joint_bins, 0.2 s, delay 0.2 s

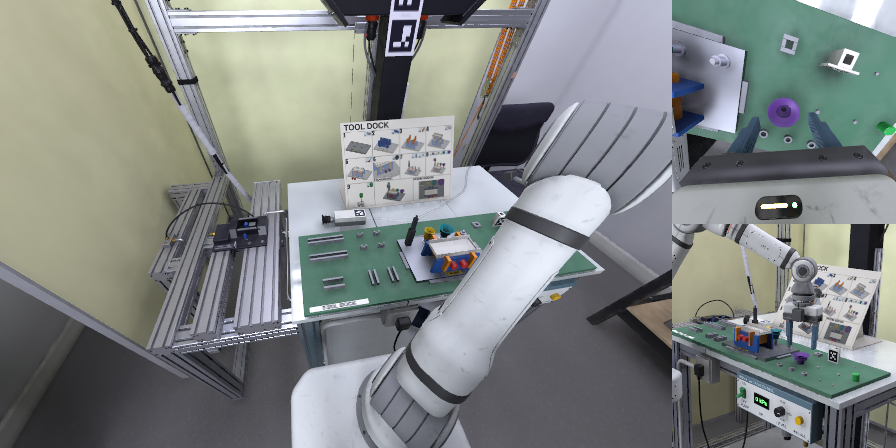R joints 54 25 94 0 62 -75, 379 -441 77, 0 0 -100, 36 -93 0, 70. Torso joints 386. Camera 5 136 562, 71 -12 -70, -16 -99 0

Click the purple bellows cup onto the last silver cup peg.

128 128 129 128 127 130 161 128
